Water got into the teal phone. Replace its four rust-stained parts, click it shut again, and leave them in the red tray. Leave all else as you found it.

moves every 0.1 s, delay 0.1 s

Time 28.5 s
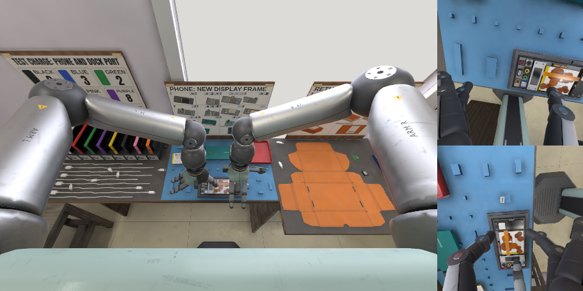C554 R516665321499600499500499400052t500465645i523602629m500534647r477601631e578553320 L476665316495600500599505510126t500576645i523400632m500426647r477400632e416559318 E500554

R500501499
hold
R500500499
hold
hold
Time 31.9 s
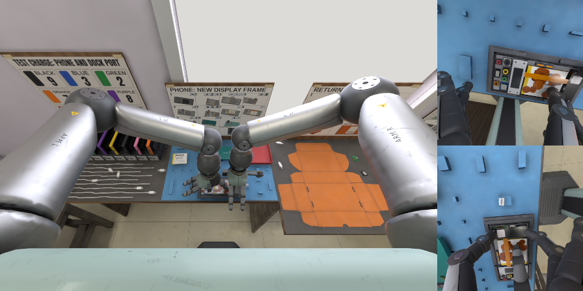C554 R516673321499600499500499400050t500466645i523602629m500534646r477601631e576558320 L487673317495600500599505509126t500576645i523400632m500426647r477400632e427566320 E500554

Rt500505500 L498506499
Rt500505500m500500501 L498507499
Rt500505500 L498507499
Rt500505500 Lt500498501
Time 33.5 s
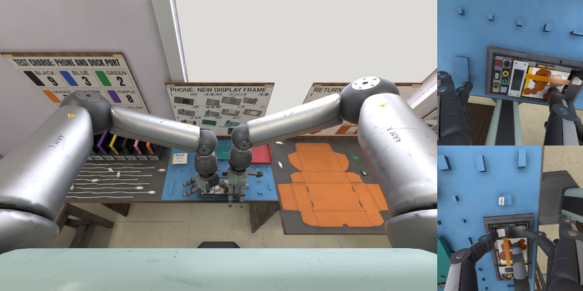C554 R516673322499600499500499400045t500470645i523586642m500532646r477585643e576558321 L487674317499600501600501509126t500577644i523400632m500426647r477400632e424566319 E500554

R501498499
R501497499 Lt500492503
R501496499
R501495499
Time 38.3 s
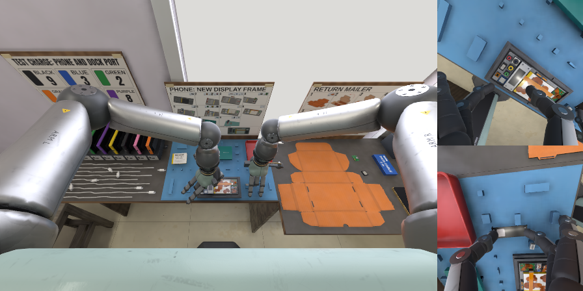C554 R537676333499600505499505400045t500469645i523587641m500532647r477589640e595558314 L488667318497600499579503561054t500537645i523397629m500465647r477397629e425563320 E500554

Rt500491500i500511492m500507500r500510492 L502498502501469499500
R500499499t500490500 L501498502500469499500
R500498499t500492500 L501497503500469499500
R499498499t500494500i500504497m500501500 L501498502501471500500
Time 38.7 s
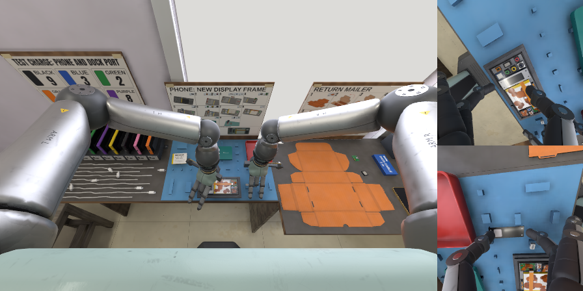C554 R537676333498600505499505400058t500461645i523597634m500537646r477597634e595558313 L489666319499600498543502590054t500537645i523397629m500465647r477397629e423564319 E500554

R499498499t500499500i500504497 L501499501501482500500
Rt500502500i500504496
Ri500503497 L499499499500499500500
Ri500504497
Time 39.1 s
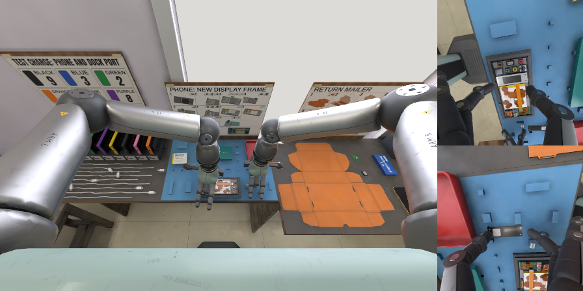C554 R537675333499600505499505400061t500459645i523599632m500538646r477597634e595558313 L489666320499600499522501598054t500537645i523397629m500465647r477397629e423565319 E500554

Ri500503498
R500498499500499500500t500498500i500504496m500502500 L500499499500498500500e502496501
R500492499500496500500t500495500i500501499m500506500 L501499500501488500500e505487503
R499485498500492500500t500491500i500502498m500509500 L502498501501478500500
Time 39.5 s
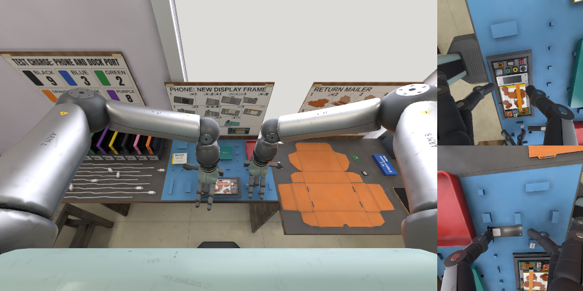C554 R537675333498600505501505400061t500460645i523601631m500539646r477597634e596557313 L489666320499600499518501598054t500537645i523397629m500465647r477397629e424563319 E500554

R498484495499483500500t500489500m500511500 L501498501500483500500
R496487492498474499500t500488500m500512500
R494491488498469499500t500487500m500512500
R493493487499471499500t500487500m500512500
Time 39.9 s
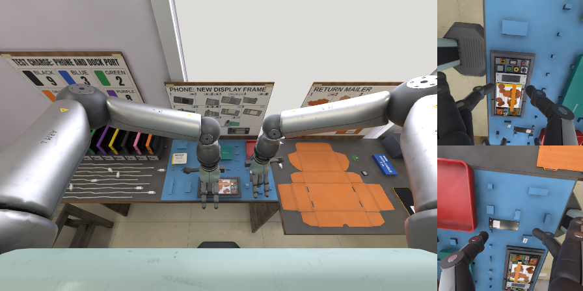C554 R536669331498600502531503405085t500449645i523601631m500551647r477597634e595552314 L490666321499600499499501600054t500537645i523397629m500465647r477397629e424563319 E500554

R495496491499483499500t500486500m500512500
Rt500487500m500512500
R500500499500499500500t500488500m500512500
Rt500491501m500510500
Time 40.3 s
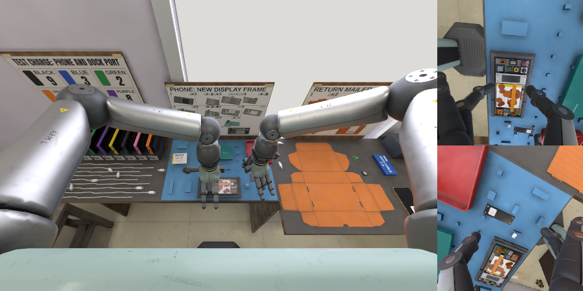C554 R535668328498600501550502414115t500434645i523601630m500566647r477597634e594551314 L490666321499600499499501600054t500537645i523397629m500465647r477397629e424563319 E500554

Rt500493500
R500499499t500495500
hold
R498498497500496500500 L499501499
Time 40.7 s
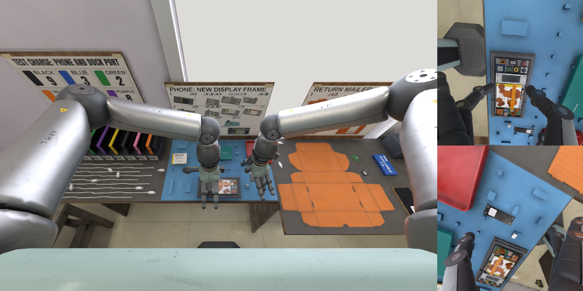C554 R535668328498600501551502414126t500425645i523601630m500574647r477597634e594551314 L490666321499600499499501600054t500537645i523397629m500465647r477397629e424563319 E500554

R496498491499484499500 L499504499
R493497487499473498500 L499507499
R492497485499469498500e493502504 L499508499
R492497485499469498500 L499508499
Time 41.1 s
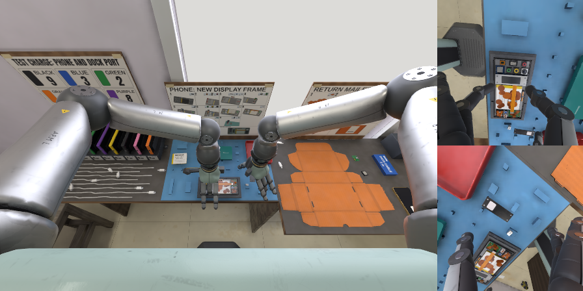C554 R533667325500600500573500431126t500424645i523601630m500574647r477597634e591550316 L489668321499600499499501600054t500537645i523397629m500465647r477397629e424565319 E500554

R492497484499469498500 L500508499
R492497485499470498500 L500507500
R493498485499472498500 L499506500
R492498488500476499500 L499506499
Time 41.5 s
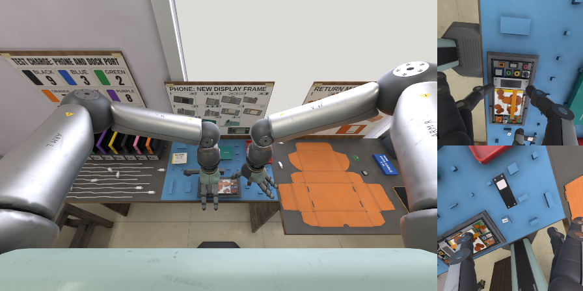C554 R530666318503600499596497471126t500424645i523602630m500574647r477597634e586548318 L489671321499600499499501600054t500537645i523397629m500465647r477397629e425566319 E500554

R488500493500488499500 L500505499
R488502498500497500500 L500503499500500499500
R493502500
hold
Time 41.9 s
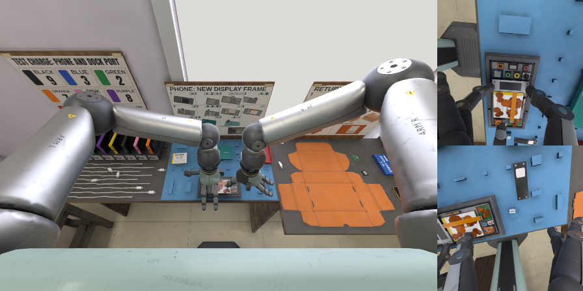C554 R526666316504600499599496487126t500424645i523602630m500574647r477597634e582549319 L489673321500600499499501600055t500537645i523397629m500465646r477397629e425567319 E500554

R500499499
hold
R496500499 Lt500497500m500502500
R487503500 Lt500495500m500506500
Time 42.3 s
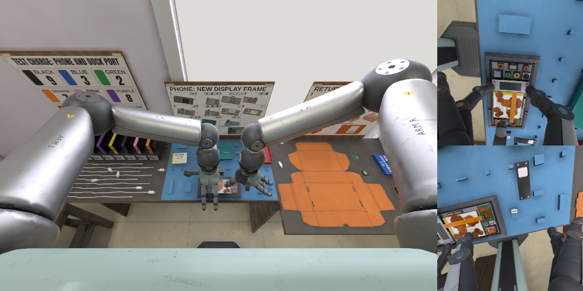C554 R525666316504600499599496487126t500424645i523602630m500574647r477597634e581549319 L489672321500600499499501600055t500537645i523397629m500465646r477397629e424567319 E500554

R481506500 Lm500509500
R482508500 Lt500495500m500510500
R487508499 Lt500495500
R494508499 Lt500495500m500505500
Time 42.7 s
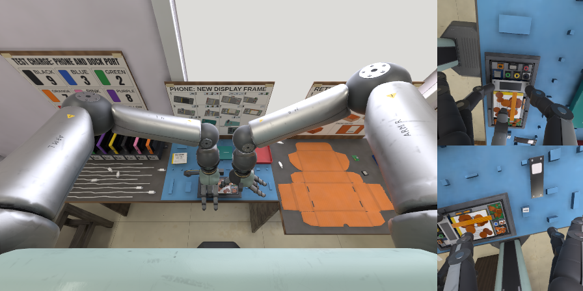C554 R518669316504600499599496487126t500424645i523602630m500574647r477597634e574553321 L490672321500600499499501600052t500535645i523397629m500466647r477397629e425567319 E500554

R499507500 Lt500495500m500505500
R500506500 Lt500495500m500505500
R500505499 Lt500494500
R501505499
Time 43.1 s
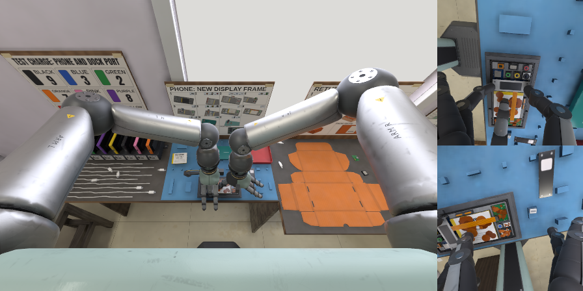C554 R517672316503600499599497487126t500424645i523602630m500574647r477597634e573555321 L489672321500600499499501600050t500533645i523397629m500466647r477397629e425567319 E500554

R502506499 Lt500495500
R502507499t500501500 Lt500499500
R501508499t500502500 Lm500502500
R501508499t500504500 Lt500487496i500502502m500519495r500502502
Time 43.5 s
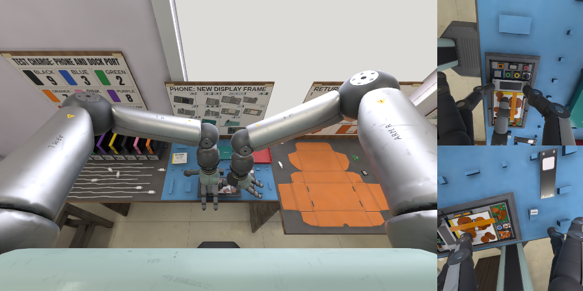C554 R518673317501600500599499487126t500422644i523602630m500574647r477597634e575556321 L489672321500600499499501600048t500532646i523397629m500466647r477397629e424567319 E500554

Lt500472490i500505504m500540485r500505504
Rt500505502 Lt500460481i500506505m500554470r500506505
Rt500506503 Li500506505m500555470r500506505
Rt500507503 Li500506505r500506505
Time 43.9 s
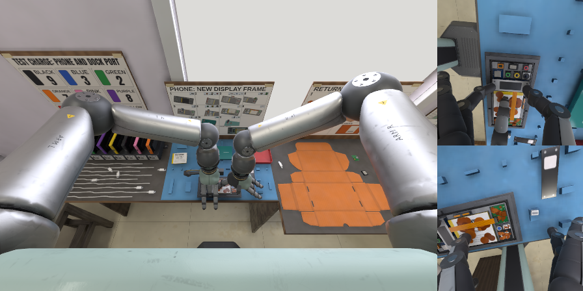C554 R518674317500600500599500487126t500421642i523602630m500574647r477597634e576556321 L489672322500600499499501600047t500531645i523402633m500467646r477402633e424567319 E500554

Rt500508504 Li500506505r500506505
Rt500508504 Li500507505r500507505
Rt500509504 L500500499e504496501
Rt500509504 L500499499e502495501
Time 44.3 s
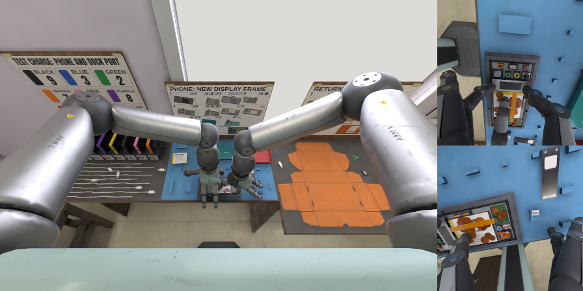C554 R517674317499600500599501487126t500422643i523602630m500574647r477597634e576556321 L489672322500600499499501600047t500531645i523409639m500467647r477409639e425566320 E500554

Rt500509504 L500497499i500503502r500503502e500499500
L500496498i500504502r500504502
Rt500510505 L499496499
L499497499
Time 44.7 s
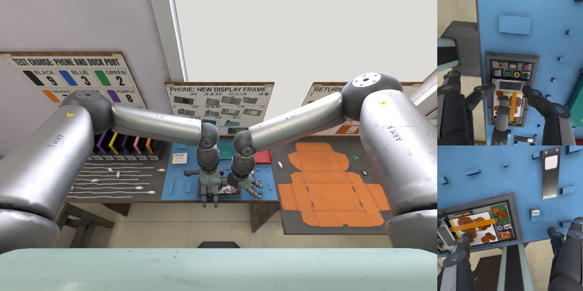C554 R517674317499600500599501487126t500423644i523602630m500574647r477597634e576556321 L489672321500600499499501600047t500530645i523414641m500466647r477414641e425566319 E500554

L500497500i500503502r500503502
Rt500510504 L500497500i500504502r500504502
hold
hold
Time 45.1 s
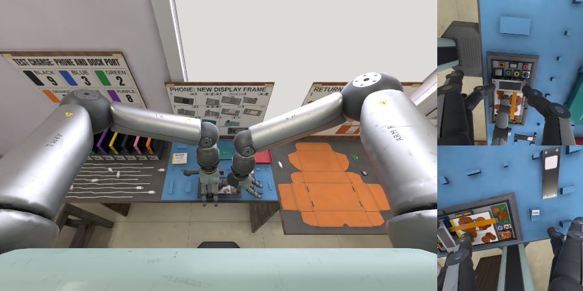C554 R517674317499600500599501487126t500424645i523602630m500574647r477597634e576556321 L489671321500600499499501600047t500530645i523417643m500466647r477417643e424566319 E500554

hold
Rt500510504 Li500502501r500502501
hold
hold
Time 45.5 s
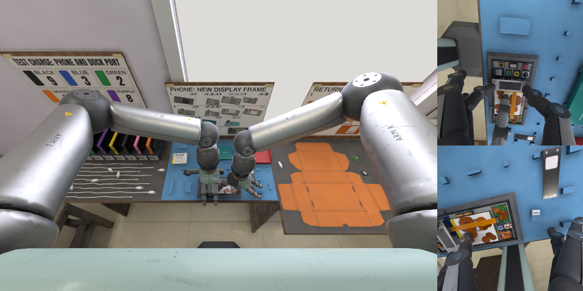C554 R517674317499600500599501487126t500424645i523602630m500574647r477597634e576556321 L489671321500600499499501600047t500530645i523420644m500466647r477420644e424566319 E500554

R502503499 L497493501t500463483m500553472
R501500499 L492488503t500469487i500501500m500546479r500501500
R501496499t500510503 L482491509t500474491m500539485
R502493498 L471498514500500501500t500477493i500501500m500534488r500501500
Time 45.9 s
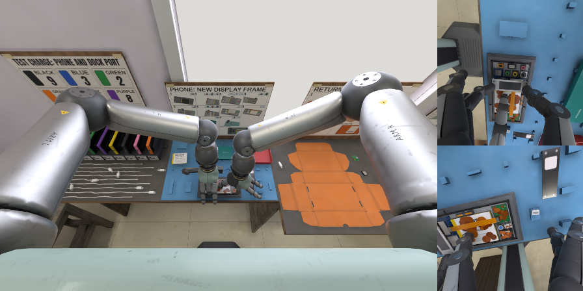C554 R517673317500600500599500487126t500426646i523602630m500574647r477597634e575555321 L487668322500600499499501600047t500530645i523421645m500466647r477421645e420563319 E500554

R505493498 L465502517t500480494i500501500m500531490r500501500
R508493498t500501500 L463503518t500481495m500529492
R507496499t500493498 L467503516t500483495m500527492
Rt500491497 L470503515501499500500m500525493
